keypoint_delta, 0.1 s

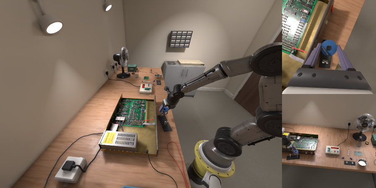R 172 476 509, -9 91 41, 97 0 23, 52. Camera 576, 0 56 83, 100 0 0

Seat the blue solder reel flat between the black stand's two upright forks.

R498504476508500499488500498
